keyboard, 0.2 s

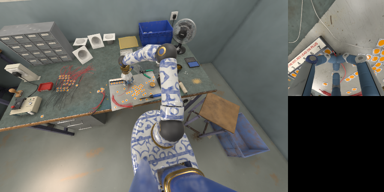R -142 710 530, 0 100 0, 55 0 -84, 0, tips 0 -5 134, 6 4 133, -6 4 134. Base. Camera 1481, 0 87 49, 100 0 0

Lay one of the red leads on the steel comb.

> a3 f2 s1
